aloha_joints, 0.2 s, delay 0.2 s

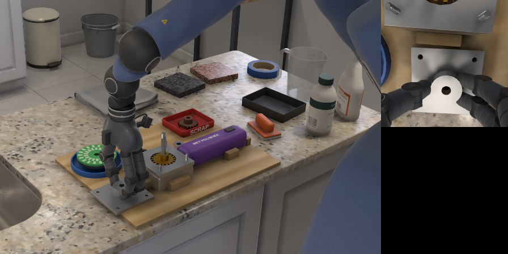R joints 130 2 -121 106 -51 30 14, 654 150 959, 0 1 -100, -100 1 0, 33, tips 0 -29 176, 15 27 178, -15 27 178. Torso joints 566. Base. Camera -369 880 1784, 65 -60 -47, -66 -75 4
[2.265, 0.042, -2.115, 1.854, -0.882, 0.526, 0.250, 0.22, 0.000, -0.029, 0.176, 0.015, 0.027, 0.178, -0.015, 0.027, 0.178, 0.566, 0.000, 0.000, 0.000]

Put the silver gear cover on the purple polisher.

[2.301, 0.048, -2.094, 1.838, -0.909, 0.583, 0.236, 0.12, 0.000, -0.011, 0.170, 0.015, 0.012, 0.173, -0.015, 0.015, 0.175, 0.566, 0.000, 0.000, 0.000]
